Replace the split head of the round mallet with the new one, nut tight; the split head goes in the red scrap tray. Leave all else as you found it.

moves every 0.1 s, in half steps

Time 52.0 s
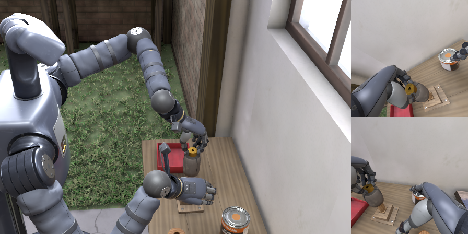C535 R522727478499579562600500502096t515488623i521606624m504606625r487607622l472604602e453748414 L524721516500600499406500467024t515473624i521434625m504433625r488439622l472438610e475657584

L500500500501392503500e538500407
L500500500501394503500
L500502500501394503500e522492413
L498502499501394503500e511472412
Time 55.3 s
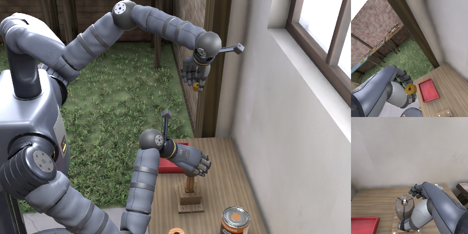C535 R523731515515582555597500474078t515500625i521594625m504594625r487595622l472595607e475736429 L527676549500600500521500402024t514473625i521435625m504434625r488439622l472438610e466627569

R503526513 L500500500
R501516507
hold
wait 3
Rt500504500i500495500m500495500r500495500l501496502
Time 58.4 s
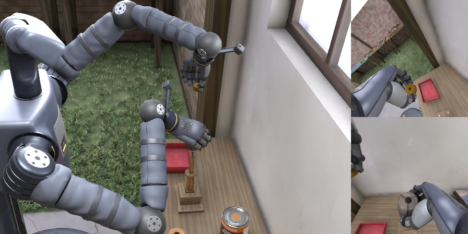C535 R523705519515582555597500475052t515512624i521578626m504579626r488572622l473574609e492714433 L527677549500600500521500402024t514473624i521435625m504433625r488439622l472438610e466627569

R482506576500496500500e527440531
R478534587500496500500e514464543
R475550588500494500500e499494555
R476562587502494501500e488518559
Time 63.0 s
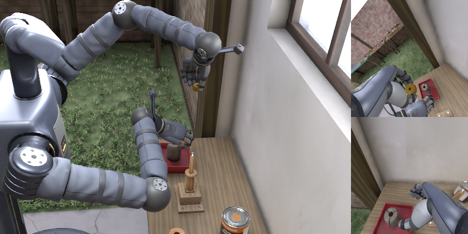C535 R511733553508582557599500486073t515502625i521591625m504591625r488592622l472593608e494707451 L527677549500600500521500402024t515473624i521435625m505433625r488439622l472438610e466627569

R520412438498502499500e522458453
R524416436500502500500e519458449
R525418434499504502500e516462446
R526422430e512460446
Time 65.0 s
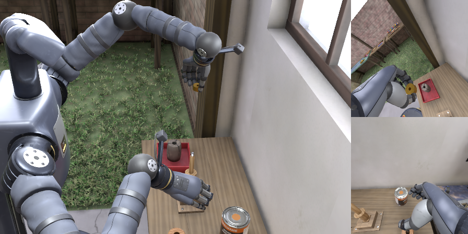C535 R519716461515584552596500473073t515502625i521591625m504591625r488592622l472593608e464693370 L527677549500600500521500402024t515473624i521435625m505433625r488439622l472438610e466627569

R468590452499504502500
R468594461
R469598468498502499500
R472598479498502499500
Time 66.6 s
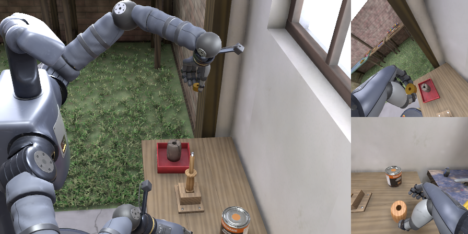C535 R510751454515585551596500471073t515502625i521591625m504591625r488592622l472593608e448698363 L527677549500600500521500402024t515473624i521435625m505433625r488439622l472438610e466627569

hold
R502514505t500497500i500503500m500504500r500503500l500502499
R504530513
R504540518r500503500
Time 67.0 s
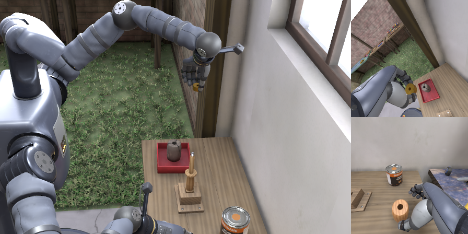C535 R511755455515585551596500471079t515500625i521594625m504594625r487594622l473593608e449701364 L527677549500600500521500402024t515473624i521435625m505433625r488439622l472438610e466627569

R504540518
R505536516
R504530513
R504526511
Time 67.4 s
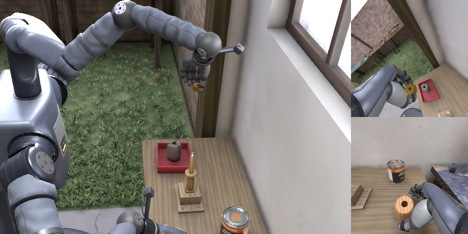C535 R512762459515585551596500471080t515499625i521594625m504594625r487595622l473593608e451707367 L527677549500600500521500402024t515473624i521435625m505433625r488439622l472438610e466627569

R504526511 Lt499488497
R503526513
R502522510
R500512504
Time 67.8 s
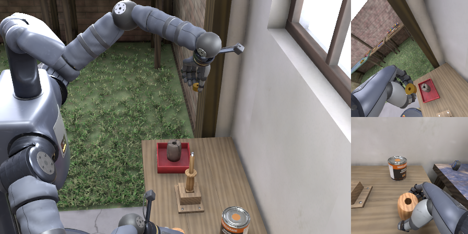C535 R512768461515585551596500471080t515499625i521594625m504594625r487595622l473593608e452712370 L527677549500600500521500402024t514473624i521435625m505433625r488439622l472438610e466627569

R499504502
hold
hold
Rt500503500i500496500m500496500r500496500l500495501
Rt500504500m500495500l500494501 Lt502488497
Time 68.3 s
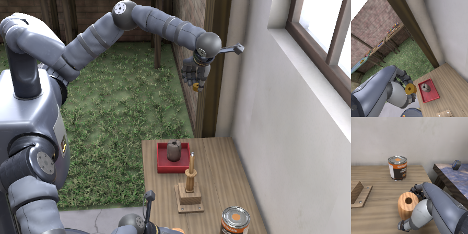C535 R512768461515585551596500471079t515500625i521593625m504594625r487594622l473592608e452712370 L527677549500600500521500402024t514473624i521435625m505433625r488439622l472438610e466627569

Ri500495500r500496500l500494501
Rt500503500i500495500m500495500r500495500l499499499
Rt500503500m500495500l499502499
Rt500503500i500495500m500495500r500495500l499503498
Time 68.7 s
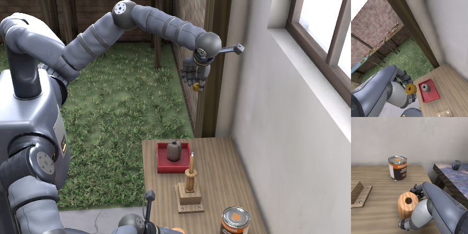C535 R512768461515585551596500471068t515504625i521587625m504587625r488588622l473583611e452712370 L527677549500600500521500402024t514473624i521435625m505433625r488439622l472438610e466627569

Rt500503500i500495500m500495500r500495500l499503498
Rt500504500i500495500m500495500r500495500l499503498
Ri500495500m500495500r500495500l499508498
Rt500504500i500495500m500495500r500495500
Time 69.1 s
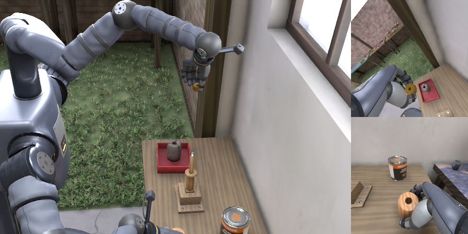C535 R512768461515585551596500471058t515508625i521581625m504581625r488582622l473583611e452712370 L527677549500600500521500402024t514473624i521435625m505433625r488439622l472438610e466627569

Rt500504500i500495500m500495500r500495500
Rt500504500i500495500m500495500r500495500
Rt500500499i500499500m500499500r500494500
Rt500507499i500497499m500499499
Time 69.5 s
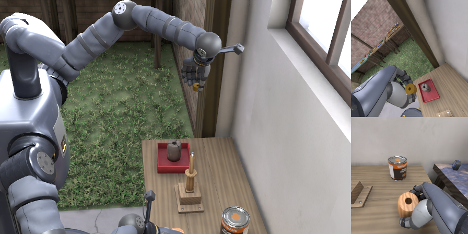C535 R512768461515585551596500471054t515508625i521578626m504578626r488576622l472590609e452712370 L527677549500600500521500402024t514473624i521435625m505433625r488439622l472438610e466627569

Rt500515499i500494499m500498499
Rt501519499i500492499m500496499
R500496500
R500482500t501518498i500489499m500492499r500498500
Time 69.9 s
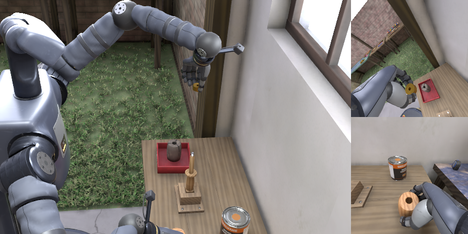C535 R512768461515585551596500471052t515512624i521578625m504579625r488574622l472590609e452712370 L527677549500600500521500402024t514473624i521435625m505433625r488439622l472438610e466627569

R502464501t501517498
R502446505i499488498r500498500e512478495
R502432510m501492498e519476498
R503418524e529484508
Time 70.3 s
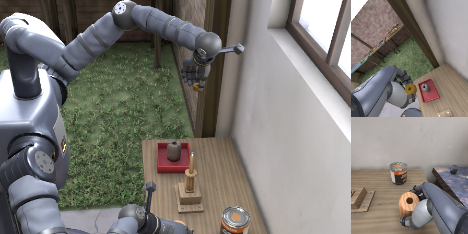C535 R513757462515585551596500470051t515512624i521577625m503578626r488572622l472590609e454708369 L527677549500600500521500402024t514473624i521435625m505433625r488439622l472438610e466627569

R507406539e543492522
R509404552500498500500e558498536
R513408558e568500548
R513412563500498500500e573500560
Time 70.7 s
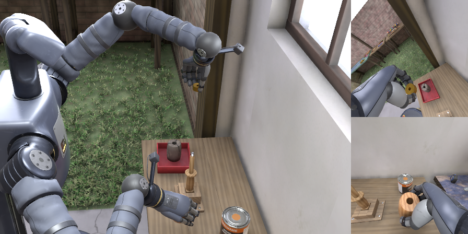C535 R515737472515585551596500471051t515511624i521577625m504578625r488572622l472590609e466708377 L527677549500600500521500402024t514473624i521435625m505433625r488439622l472438610e466627569

R514414565e575494569
R514418570500498500500e577488577
R514420574e575480586
R515424577501498498500e568476591
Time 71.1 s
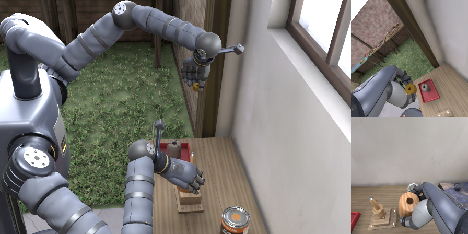C535 R518719487514585551596500472051t515511624i521577625m504578625r488572622l472590609e483705394 L527677549500600500521500402024t514473624i521435625m505433625r488439622l472438610e466627569

R516426580501498498500e561470592
R515434584500498500500e554468597
R516444587e545468597
R517468581e531478581
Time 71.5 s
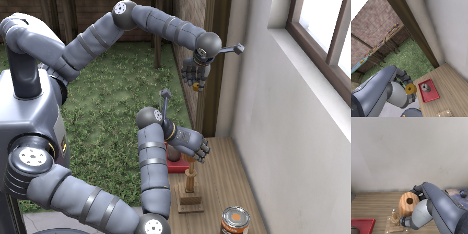C535 R522705506514585551596500474051t515511624i521577625m504578625r488572622l472590609e495698415 L527677549500600500521500402024t514473624i521435625m505433625r488439622l472438610e466627568

R515492568501498498500
R508516542
R502530519
R500522504
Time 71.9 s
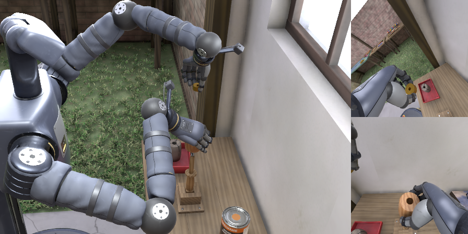C535 R524708516514585551597500474051t515511624i521577625m504578625r488572622l472590609e497699424 L527677549500600500521500402024t514473624i521435625m505433625r488439622l472438610e466627568

hold
hold
hold
Lt502488497m500506498
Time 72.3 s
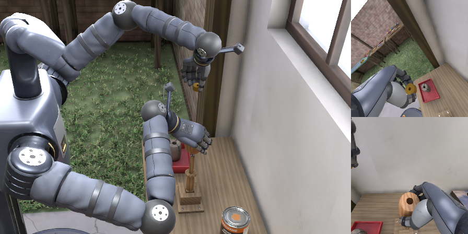C535 R524709516514585551597500474051t515511624i521577625m504578625r488572622l472590609e496700423 L527677549500600500521500402024t514473624i521435625m505433625r488439622l472438610e466627569

hold
hold
hold
R498512499
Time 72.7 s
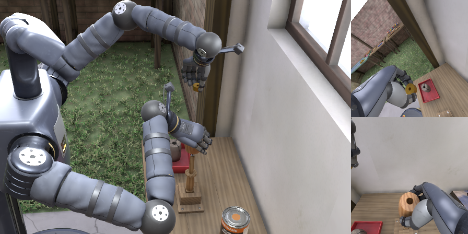C535 R524709516514585551597500474051t515511624i521577625m504578625r488572622l472590609e496700423 L527677549500600500521500402024t515473624i521435625m504434625r488439622l472438610e466627569

R498524499
R498530499
R499530497
R498536499
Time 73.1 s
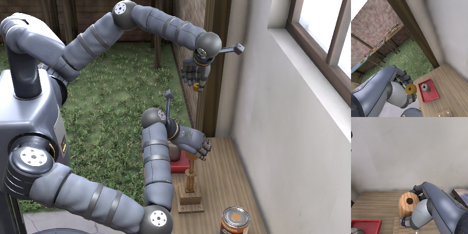C535 R524716516514585551597500474051t515511624i521577625m504578625r488572622l472590609e495703422 L527677549500600500521500402024t515473624i521435625m504434625r488439622l472438610e466627569

R500542500e493516492
R500554500e490520488
R499560497
R498552499
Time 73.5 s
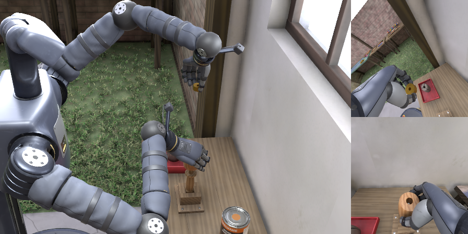C535 R524728516514585551597500474051t515511624i521577625m504578625r488572622l472590609e493708420 L527677549500600500521500402024t515473624i521435625m504434625r488439622l472438610e466627569

R498540499
R498530499
R500522500
R500508500
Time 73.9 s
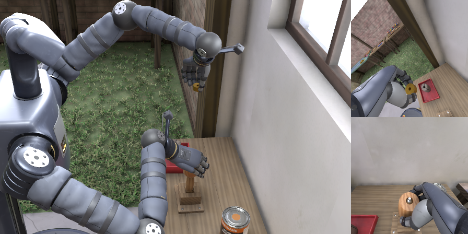C535 R524734516514585551597500474051t515511624i521577625m504578625r488572622l472590609e491713419 L527677549500600500521500402024t515473624i521435625m504434625r488439622l472438610e466627569

hold
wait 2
R500500500t500509499i500495499m501496499
R498500499t499500500i500499500m500499500
Rt500499500i500502500m500502500r500502500l500501499
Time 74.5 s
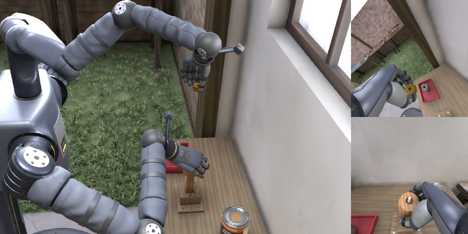C535 R524734516514585551597500474052t515510624i521577625m504578625r488572622l472590609e490713419 L527677549500600500521500402024t515473624i521435625m504434625r488439622l472438610e466627569

Rt500498500i500503500m500503500r500503500l500503499 Lt500488497i500506499
Rt500497500i500504500m500504500r500505500l500504498
Rt500493500i500510500m500509500r500512500l499508497
Rt500487500i500517500m500516500r500520500l500508496
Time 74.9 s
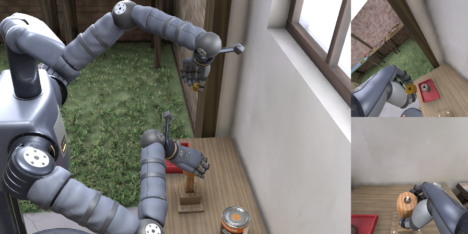C535 R524734516514585551597500474061t515506624i521583625m504583625r488577622l473592608e490713419 L527677549500600500521500402024t515473624i521435626m504433625r488439622l472438610e466627569

Rt500490500i500514500r500520500l500508496
Rl500506497
Rt500499500l499503499
Rl499501500
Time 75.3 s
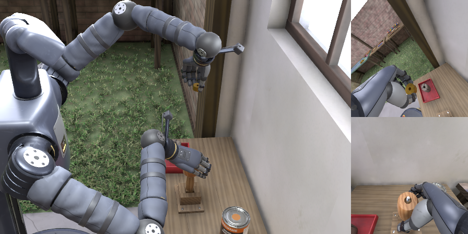C535 R524734516514585551597500474085t515496624i521596625m504596625r488597622l473598605e490713419 L527677549500600500521500402024t515473624i521435626m504433625r488439622l472438610e466627569

R500498500
R499494497
R499486493
R498478490
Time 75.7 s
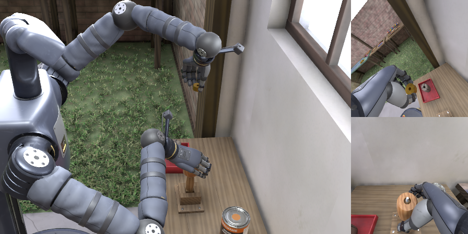C535 R524733515514585551597500474085t515497625i521596625m504596625r488597622l472597606e491712419 L527677549500600500521500402024t515473624i521435626m504433625r488439622l472438610e466627569

R496474489e506482492
R494466486
R495454479
R492448471 L498508490
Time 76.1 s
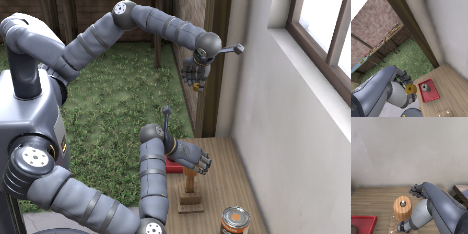C535 R523725512514585551597500474085t515497625i521596625m504596625r488597622l472597606e492708416 L527677549500600500521500402024t515473624i521435626m504433625r488439622l472438610e466627569

R489450461500496500500 L497522476
R484474447502490501500 L496542455
R479510431502486501500e463498409 L494560436
R475540422504482500500e442506390 L493572425
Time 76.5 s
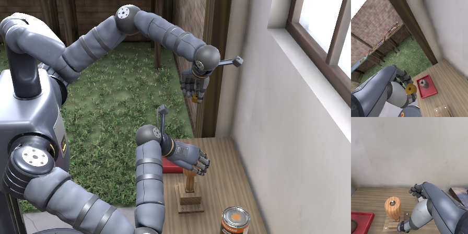C535 R519720501511584553598500480085t515497625i521596625m504596625r488597622l472597606e488706403 L526686540500600500521500402024t515473624i521435626m504433625r488439622l472438610e469630565

R476554420504478500500 L493574420
R475558425504478500500 L493574422
R475554429504482500500 L492572427e526532448
R478544442503486499500 L495562439e523534455
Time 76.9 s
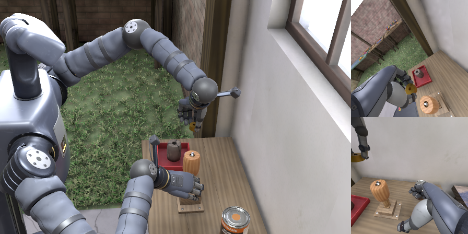C535 R514732484503582556600500495085t515497625i521596625m504596625r488597622l472597606e470706380 L524702523500600500521500402024t515473624i521435626m504433625r488439622l472438610e476638554

R484530456503490499500 L496544455e520538474
R491518473 L498526474e514532489
L498510490
hold
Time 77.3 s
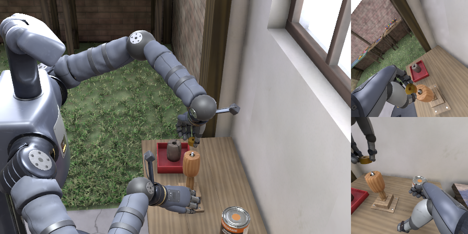C535 R511737478500582558600500500085t515497625i521596625m504596625r488597622l472597606e463704372 L524709517500600500521500402024t515473624i521435626m504433625r488439622l472438610e479644550

hold
R500500500
L501508503
L503524504e512528513
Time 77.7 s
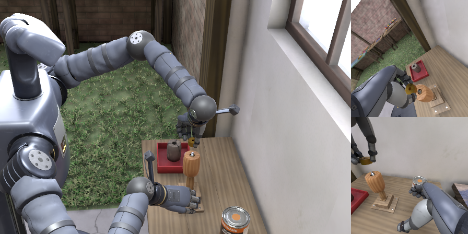C535 R511737478500582558600500500085t515497625i521596625m504596625r488597622l472597606e463704373 L524710517500600500521500402024t515473624i521435626m504433625r488439622l472438610e479644550

L503534504e515538514
L503538504e510528507
L499532502
L498520499
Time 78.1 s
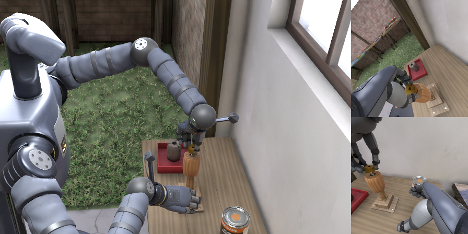C535 R511737478500582557600500500085t515497625i521596625m504596625r488597622l472597606e463704373 L524718517500600500521500402024t515473624i521435626m504433625r488439622l472438610e481651552

L500512500
L500512500
L500510500
hold
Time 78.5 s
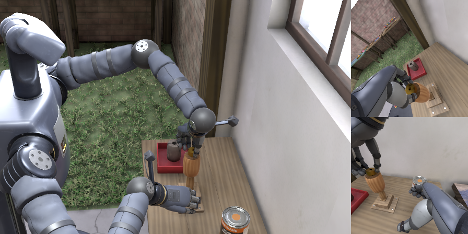C535 R511737478500582557600500500085t515497625i521596625m504596625r488597622l472597606e463704373 L525720517500600500521500402024t515473624i521435626m504433625r488439622l472438610e482652552

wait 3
L499500502
hold
L500502500
L500504500500502500500t500489497i499507498
L498504499500522500500
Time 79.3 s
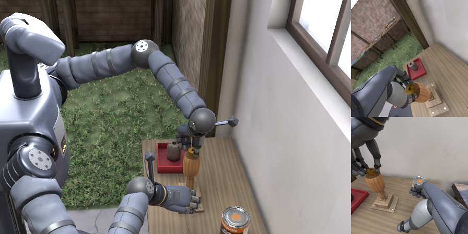C535 R511737478500582557600500500085t515497625i521596625m504596625r488597622l472597606e463704373 L525721517500600500520500402023t515473624i521435626m504434625r488439622l472438610e482652552

L498502499500546500500
L500502500498576499500e487470534
L500502500498598499500
L496502500500608500500
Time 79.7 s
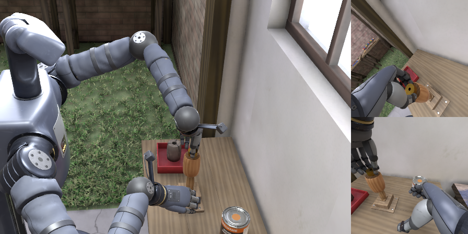C535 R511737478500582558600500500085t515497625i521596625m504596625r488597622l472597606e463704373 L525721517500600500468500405024t515473624i521435625m504434625r488439622l472438610e479647559

L496502498500608500500e474476574
L498502499498608499500
L497502501498608499500e465494590
L497500501498608499500
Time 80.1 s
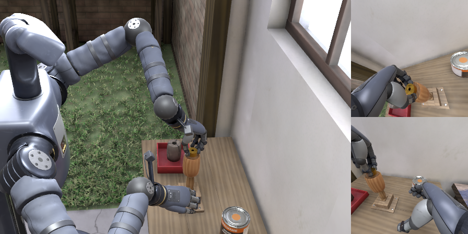C535 R511737478500582558600500500085t515497625i521596625m504596625r488597622l472597606e463704373 L524721516500600500409500459024t515473624i521435625m504434625r488439622l472438610e473643577

L497500501500608500500e461516590
L497500501498600499500
L499500502498592499500e467512560
L499500502498582499500
